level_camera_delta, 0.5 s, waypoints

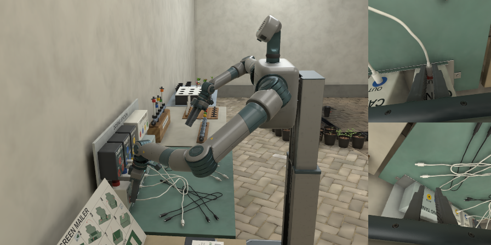R 9 693 2081, -50 82 -29, 49 0 -87, 25. L -257 826 1417, -24 97 2, -12 0 -99, 13. Base. Camera 887, -1 31 95, 100 3 0

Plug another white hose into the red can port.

R501500500 L501500501500500500512 B500500500
